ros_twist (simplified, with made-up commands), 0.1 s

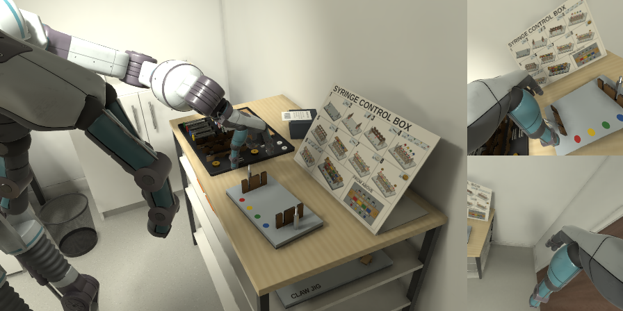R 591 -364 534, 0 0 -100, 100 0 0, 119, tips 21 -14 152, 30 130 154, 6 130 155. L 655 303 142, 3 -1 -100, -79 -61 -1, 72, tips 21 5 153, 21 -121 155, 9 -54 94. Base. Camera 769 -581 729, -16 82 -54, 99 15 -7

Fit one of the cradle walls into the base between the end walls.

right_twist: {linear: {x: 0.000, y: 0.000, z: 0.000}, angular: {x: 0.00, y: 0.00, z: 0.00}}
right_gripper: {position: 0.119}
right_thumb: {thumb_x: 0.000, thumb_y: 0.000, thumb_z: 0.000}
right_index: {index_x: 0.000, index_y: 0.000, index_z: 0.000}
right_middle: {middle_x: 0.000, middle_y: 0.000, middle_z: 0.000}
left_twist: {linear: {x: 0.000, y: 0.000, z: 0.000}, angular: {x: 0.00, y: 0.00, z: 0.00}}
left_gripper: {position: 0.088}
left_thumb: {thumb_x: 0.000, thumb_y: 0.032, thumb_z: -0.005}
left_index: {index_x: 0.028, index_y: -0.029, index_z: -0.005}
left_middle: {middle_x: -0.001, middle_y: -0.228, middle_z: 0.228}
cmd_vel: {linear: {x: 0.000, y: 0.000}, angular: {z: 0.00}}
